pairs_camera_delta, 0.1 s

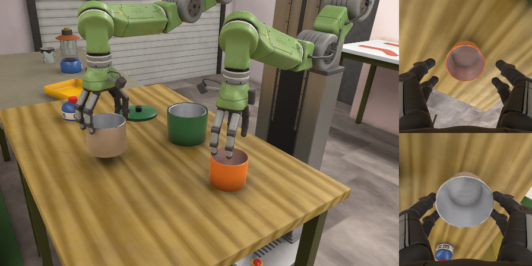R -254 -34 891, -4 90 44, -60 33 -73, 95, tips 19 -57 148, 18 54 147, -18 54 147, -18 -57 146. L 75 18 814, -4 90 44, 38 -39 84, 106, tips 19 61 146, 18 -61 146, -18 -61 147, -18 61 147. Camera 490, 4 -90 -44

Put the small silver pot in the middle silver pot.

R: position x=+34 y=-39 z=+5 rotation rx=+0.1 ry=-1.8 rz=-0.9 grip=-15 thumb thumb_x=+0 thumb_y=+8 thumb_z=+1 index index_x=+0 index_y=-17 index_z=+1 middle middle_x=+0 middle_y=-17 middle_z=+1 ring ring_x=+0 ring_y=+21 ring_z=+1 | L: position x=+1 y=+0 z=+1 rotation rx=-0.1 ry=+0.0 rz=-0.1 grip=-1 thumb thumb_x=+0 thumb_y=+0 thumb_z=+0 index index_x=+0 index_y=+0 index_z=+0 middle middle_x=+0 middle_y=+0 middle_z=+0 ring ring_x=+0 ring_y=+0 ring_z=+0
